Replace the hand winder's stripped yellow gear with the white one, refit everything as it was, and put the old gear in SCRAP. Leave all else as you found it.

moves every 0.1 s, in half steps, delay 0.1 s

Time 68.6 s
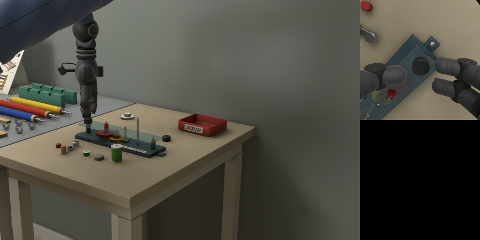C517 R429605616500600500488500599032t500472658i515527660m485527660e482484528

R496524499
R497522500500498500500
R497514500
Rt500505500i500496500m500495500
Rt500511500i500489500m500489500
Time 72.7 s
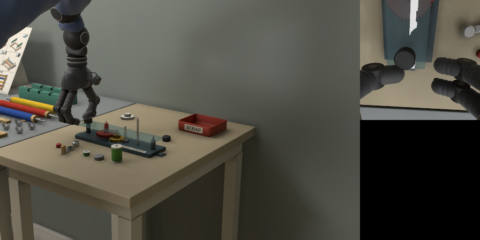C517 R421610614500600500446500416034t500469660i515526660m485526660e467467531

R486500519t500505498
R525500529t500502499
R570498521t500499500
R576496476t500498501e535500454
R552498428e539492433
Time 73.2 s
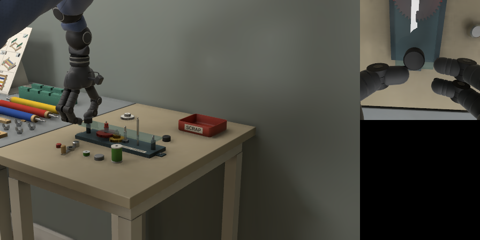C517 R429610617500600500445500416030t500474658i515526660m485526660e470468528

R508496430
R474496466t500499500
R472498505
R490500523
R499498528
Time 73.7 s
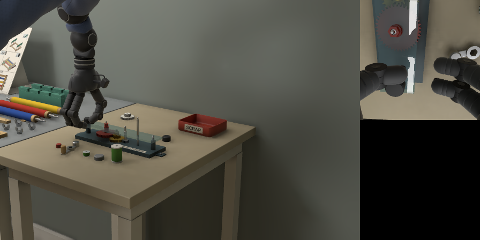C517 R429610607500600500445500416029t500474658i515526660m485526660e473467524

R494498532
R485498532t500497501
R474498527t500498501
R469498518
R468498509t500502500e486500519
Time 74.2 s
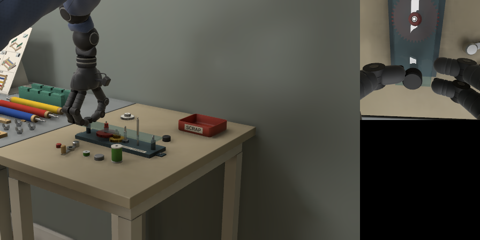C517 R428610614500600500445500417035t500469659i515526660m485526660e470468530

R470498501
R471498491t500504499
R473498485t500505498
R477498480t500506498
R480498496t500506498
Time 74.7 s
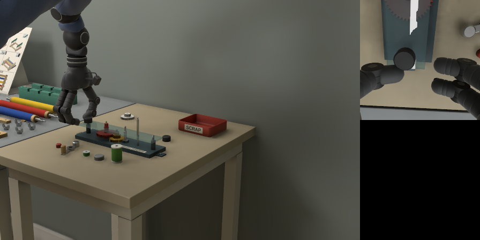C517 R421610614500600500446500416035t500469660i515526660m485526660e468467531

R484498518t500506498
R523498528t500503499e499508510
R570498521t500499500e515506486
R578496477
R550498430t500498501
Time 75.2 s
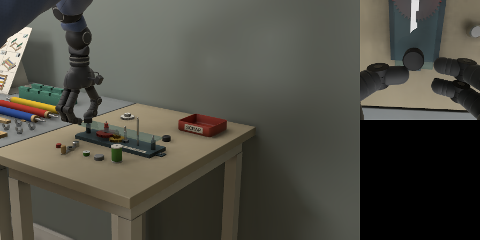C517 R429610617500600500445500416030t500474658i515526660m485526660e470468528

R508496433
R474496466t500499500
R472498505
R489500522e486502522
R499498528
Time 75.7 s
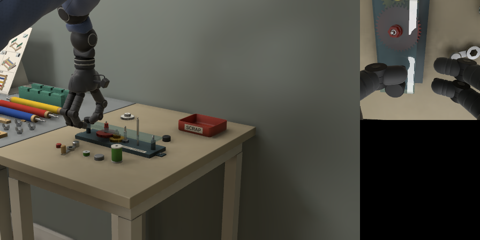C517 R429610607500600500445500416030t500474658i515526660m485526660e472467524

R494498532
R485498529t500498501
R475498526t500499501
R478500516
Rt500502500
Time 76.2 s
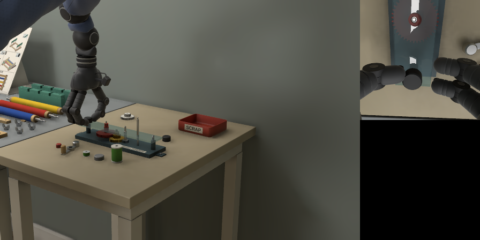C517 R428610614500600500445500417034t500469659i515526660m485526660e470467529

Rt500503500
hold
R496498499t500504499
R486498501
R475498505t500505498
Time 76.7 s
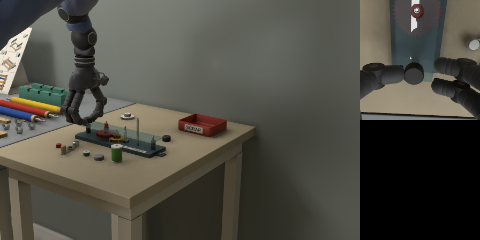C517 R428610615500600500445500416034t500470660i515526660m485526660e469467529

R469498499
R467498492t500506498
R472498484
R477498478t500506498
R481498494t500506498e493498508
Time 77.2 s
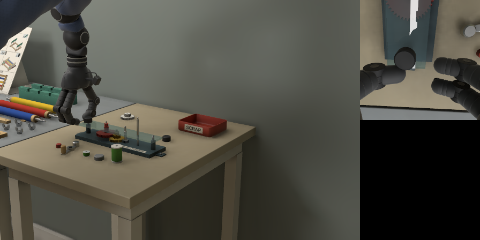C517 R421610614500600500446500416032t500471659i515526660m485526660e468467531

R486498519t500505498
R523498531t500501499
R570500521t500497501
R576498476t500496501
R552496428e539492433
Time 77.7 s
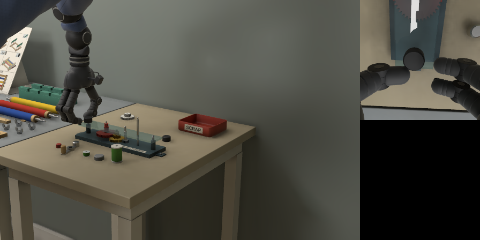C517 R429610617500600500445500416029t500474658i515526660m485526660e471468528

R508494430
R474496466
R472500505
R490500523
R499498528
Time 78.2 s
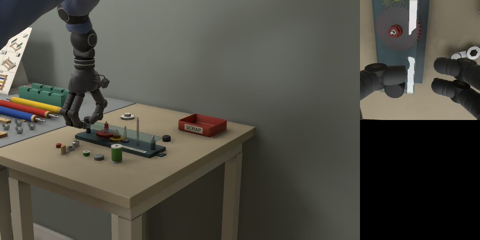C517 R430610607500600500445500416030t500473658i515526660m485526660e472466524

R495498530
R485498529t500498501
R475498526t500499501
R469498518
R468498509t500502500
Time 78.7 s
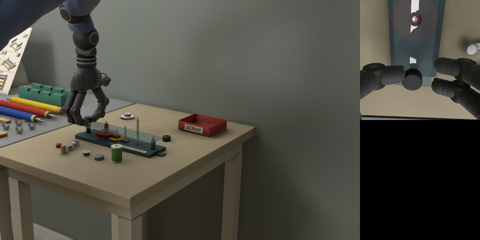C517 R428610614500600500445500417034t500469659i515526660m485526660e470468529

R469498499t500503499
R470498492t500504499e489498509
R473498485t500505499
R477498480t500506498
R480498496t500506498
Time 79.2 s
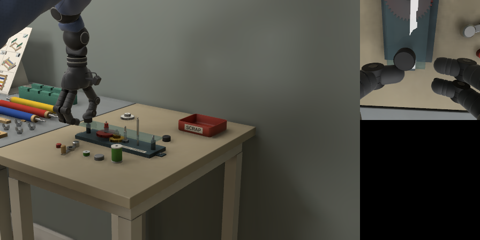C517 R421610614500600500446500416033t500470660i515526660m485526660e467466531

R486498519
R523498531t500501500
R570500521t500498500e517508486
R576498476t500497501
R549496428
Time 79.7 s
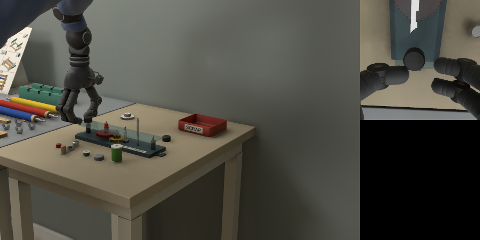C517 R429610617500600500445500416030t500474658i515526660m485526660e470467528

R508496430
R475496468
R472498505
R490500523
R500500527e490504521
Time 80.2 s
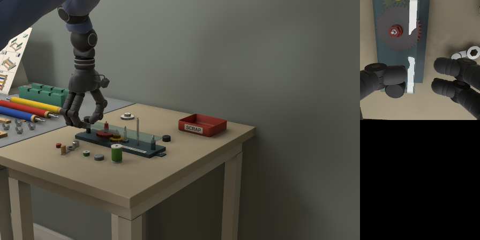C517 R429610607500600500445500416031t500473659i515526660m485526660e473467524

R495498527
R485498527
R478500523
R483498514
Rt500503499
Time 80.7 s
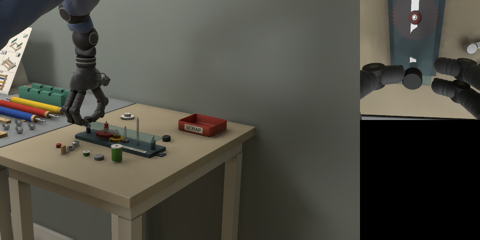C517 R428610614500600500445500416034t500469659i515526660m485526660e470467529

Rt500504499
hold
Rt500504498
Rt500505498
R494500498
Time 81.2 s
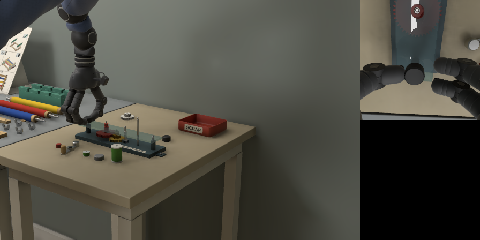C517 R428610615500600500445500416033t500470659i515526660m485526660e470467529

hold
hold
Rt500505498
R490498499
R480498501
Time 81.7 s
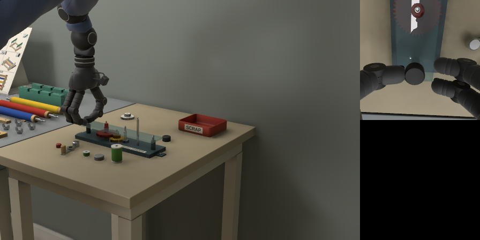C517 R428610615500600500445500416033t500471659i515526660m485526660e469467529

R472498499
R468498494t500505499
R471498485t500506499
R477498478
R482498490
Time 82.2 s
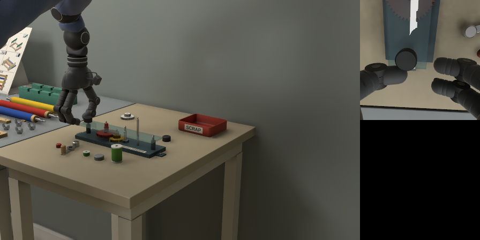C517 R421610614500600500446500416029t500474658i515526660m485526660e468467531

R484498515t500501499e487502518
R511498530t500499500
R557498526t500496501
R577498490t500496501
R561498439e541498438
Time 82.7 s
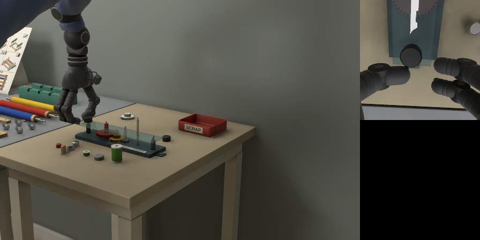C517 R427610617500600500445500416029t500474658i515526660m485526660e470468529

R520496428
R480496456
R470498495
R484500518
R499500526
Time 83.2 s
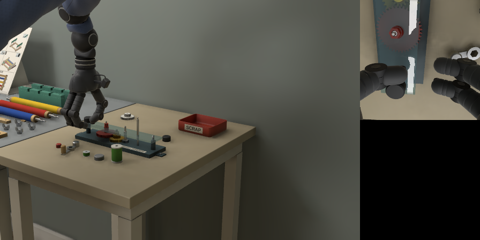C517 R429610607500600500445500416030t500473658i515526660m485526660e472467524

R496498529t500499501
R489498528t500499501
R479498524
R482500521t500502500
R496498517t500505498i500498499m500498499e490502518
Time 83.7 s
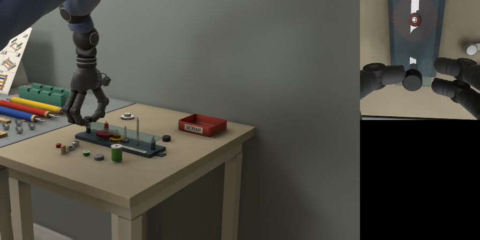C517 R428610614500600500445500416034t500470659i515526660m485526660e470468529

R504498514500500500500t500507497i500496498m500496498
R503498508500504500500t500508497i500494498m500494498
R500500503500506500500t500507497i500494498m500494498
R498498499501508498500t500499502i500499502m500499502
R497496497501508498500t500495503i500498502m500497502
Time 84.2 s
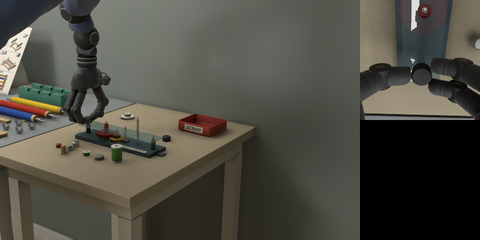C517 R429610617500600500443500418018t500479656i515520658m485520658e469468530

R496496499500506500500i500497502m500497502
R497498500500526500500i500496501m500496501
R499498502500560500500t500505499i500498499m500498499e514522502
R497498500500586500500t500505500i500498500m500498500
R498498499498596499500t500506500i500499500e523530501
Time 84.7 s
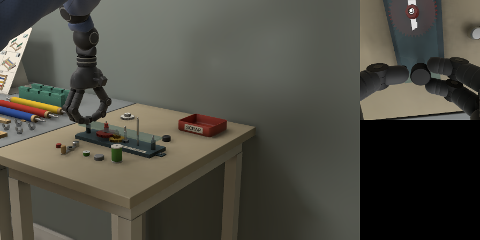C517 R429610617500600500420500441018t500477658i515518660m485518660e472471530

R498498499500598500500t500501499i500498499m500498499
R497498497500596500500t500504498i500496498m500496498e521530500
R497500497500568500500t500507496i500493496m500493496
R497496500500498500500
R496496502500436500500t500508496i500493497m500493497e486484504
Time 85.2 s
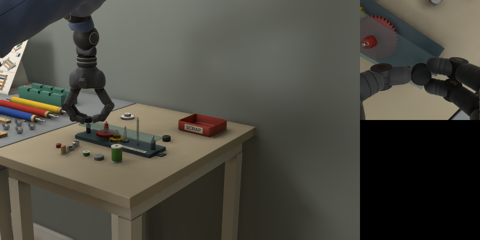C517 R429610616500600500400500510014t500479658i515517659m485516660e476476529

R496494502500408500500
R497492500500400500500t500507497e476472503
R496494499500398500500t500506497m500496498e477472502
R498492496501398498500t500505498i500493498m500499499
R498492496503396500500t500504499i500494498e479474500
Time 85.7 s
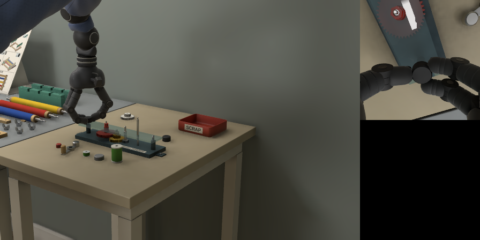C517 R429610617500600499427500431013t500480658i515518660m485513659e470468530

R498496499500398500500t500503499m500500499e475474505
R498498499500398500500i500495497m500501500
R498498499500402500500t500502499e492492501
R498498499500408500500m500501501e506506500
R498496499500426500500
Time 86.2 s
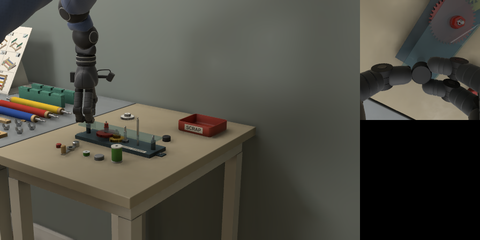C517 R429609617500600500512500401014t500479658i515518661m485514659e466464531

R500492500500460500500t500503498i500494497
R500486500500488500500t500504498
R498484499m500499500
R497488500
R497492500
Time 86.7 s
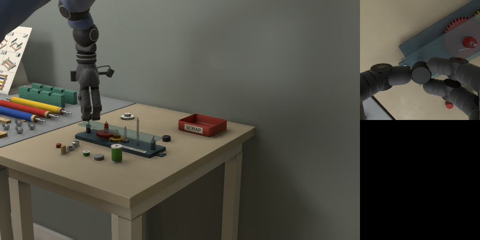C517 R429607616500600500538500407015t500479658i515518660m485515660e465462529

hold
Ri500494497
hold
R499496502500498500500
R502488504500494500500
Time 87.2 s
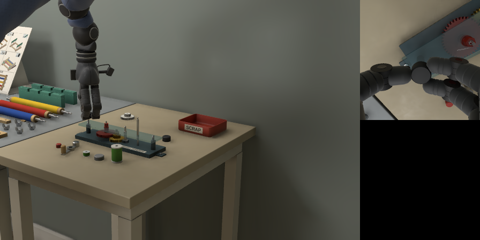C517 R429606616500600500537500407014t500479658i515517660m485515660e465462529

R511484512500484500500
R525490527501464498500e512518508
R540504540501444498500e514530517
R555522550500428500500
R561534555500420500500
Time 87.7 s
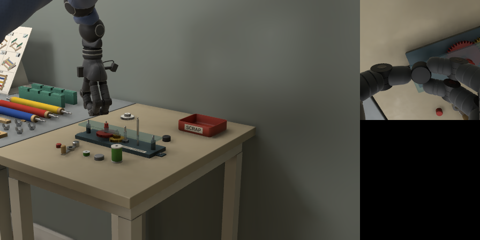C517 R436606623500600500565500424014t500479658i515517660m485515660e465465532

R557542557501420498500e511552542
R550548549501428498500e538580536
R538550533501450498500e543582527
R521542518501472498500e534566519
R505530507501488498500
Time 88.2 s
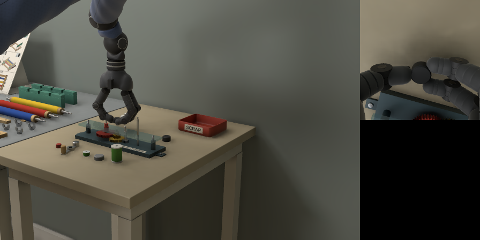C517 R450618635500600499597500474014t500479658i515517660m485515660e472481540

R496516502
R496506499
hold
hold
hold
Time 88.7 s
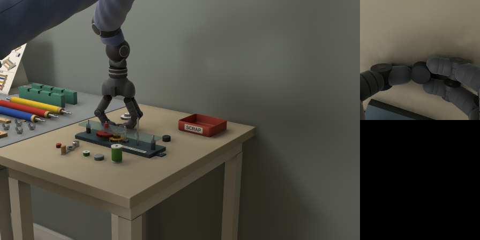C517 R450622636500600500597500477014t500479658i515517660m485514660e472483541

Rt500502499i500497499e507514501
Rt500499500i500500501m500501500e514522499
Rt500498500i500502500m500502500e517526499
R497498500t500497500i500503500m500504500e516524500
R497490500t500497500i500505500m500505500
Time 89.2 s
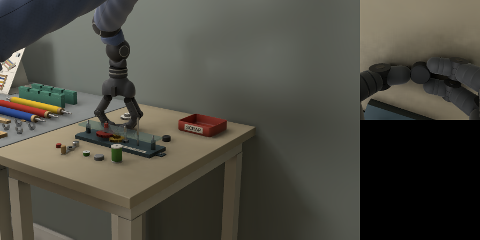C517 R450622636500600500597500477018t500476658i515519660m485516660e475486540

R497478500t500496500i500505500m500507500
R497460500t500499500
R497450500
R497458500t500501500
R497472500
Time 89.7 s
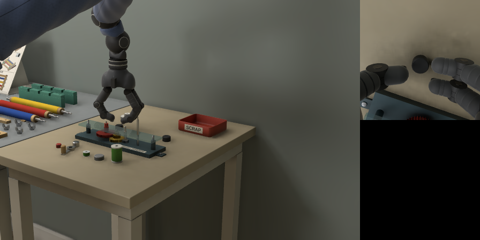C517 R450613636500600500597500477026t500474658i515523660m485523660e474482538

R497484500
hold
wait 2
Rt500498503i500503503m500503503
Rt500485513i500517513m500517513
Rt500461521i500541520m500541520
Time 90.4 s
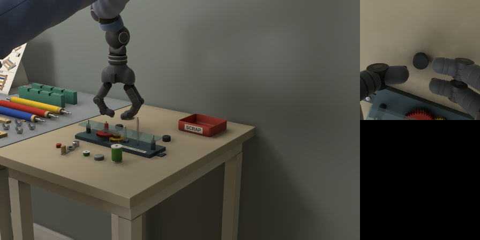C517 R450611636500600500597500477029t500473660i515525662m485525662e474481537

Rt500446515i500551515m500552515
Rt500455506i500544506m500544506
Rt500474498m500525499
Rt500486497i500515497m500515497
Ri500507498m500508498
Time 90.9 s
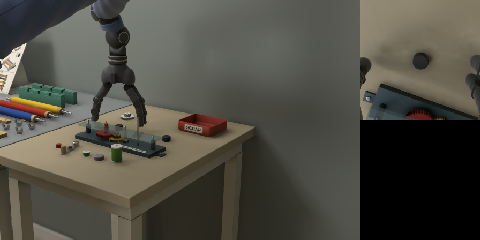C517 R450611636500600500597500477148t500413678i515585680m485584680e474481537

hold
hold
R498486496500504500500t500509500i500492500m500491500
R499472492500514500500t500512500i500488500m500487500
R501460474500540500500t500511500i500489500m500488500
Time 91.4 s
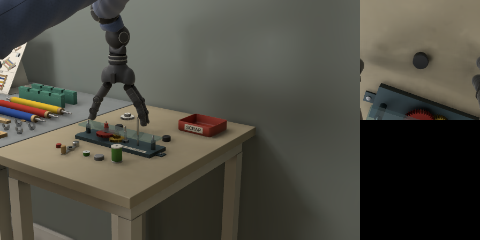C517 R450610635500600500597500475149t500413677i515585679m485585679e474480536

R503456457500566500500t500509499i500490499m500489499
R507458443500584500500t500507500i500489500m500489500e546516444
R507466437500592500500t500506500i500489500m500488500
R507478437498594499500t500506500i500488500m500488500
R504484440497594500500t500507500i500489500m500488500
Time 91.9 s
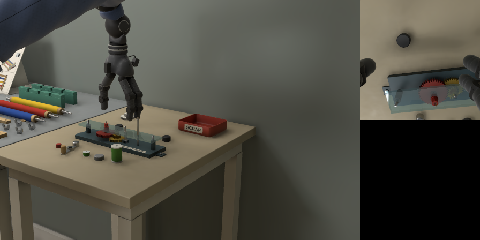C517 R452600622500600501559501419117t500427677i515567678m485566678e485482520

R504490440497594500500t500508500i500489500m500488500e535518451
R506494439497594500500t500508500i500488500m500488500e533518449
R506498439499592502500t500509500i500488500m500488500e526510451
R506508441500590500500t500509500i500488500m500489500e509482453
R505516449498578499500t500509500i500495500m500495500e506482463
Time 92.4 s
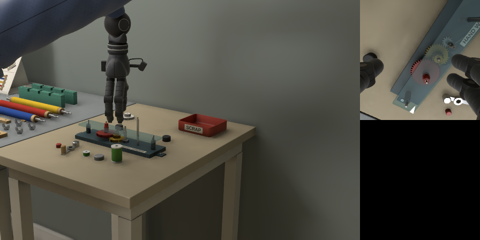C517 R454599605500600501476501403087t500439677i515549678m485548678e492483506

R502520467497550500500t500509500i500495500m500496500e509504481
R500520484499526502500t500509500i500496500
R500512494i500499500m500499500
Rt500508499i500492499m500492499
Rt500504500i500499500m500499500
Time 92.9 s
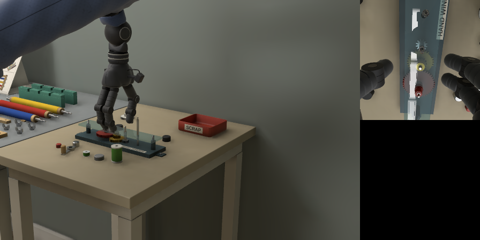C517 R455604599500600500445500416069t500452677i515543678m485543678e493484503

Rt500505499i500496499m500496499
Rt500502500i500502500m500503500
hold
R497500500
R497504500
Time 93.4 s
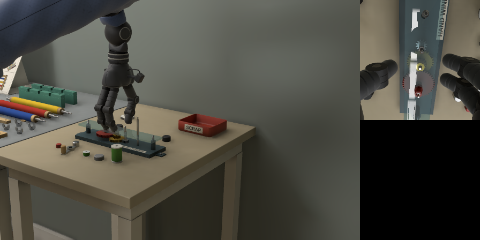C517 R455604599500600500446500416062t500457676i515541678m485542678e493484503

R496510502
R497518500
R496522499
R496520499
R497514500500498500500
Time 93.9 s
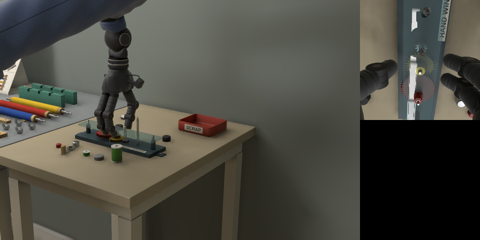C517 R455609599500600500446500416062t500457676i515541678m485542678e494487505

R497506500
R497500500500500500500t500506500i500495500m500495500
R497496500500502500500t500503500i500499500m500498500
Rt500505500i500496500m500497500
Rt500504500i500496500m500496500
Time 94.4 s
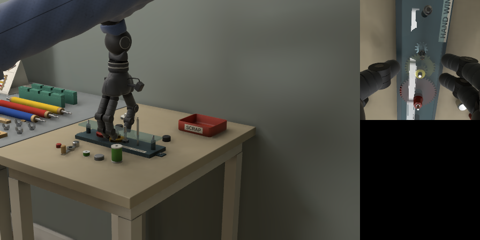C517 R455610599500600500446500416056t500460676i515539678m485540678e495488505

Rt500505500i500495500
Rt500505500i500495500m500496500
Rt500500501i500501500m500496500
R497494500t500502500i500499500m500499500
R497486500t500508498i500494499m500496499
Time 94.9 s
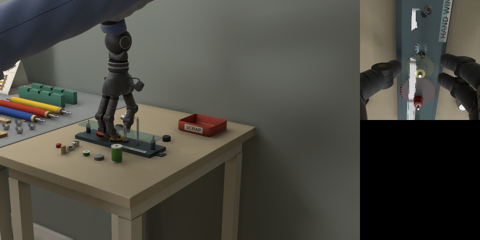C517 R455610599500600500446500416050t500463677i515536678m485536678e494488505

R497474500t500514496i500490498m500492498
R497464500t500516496i500488498m500489498
R497458497t500514496i500488497e492478491
R498456499t500515496i500487497m500488498
R497456500
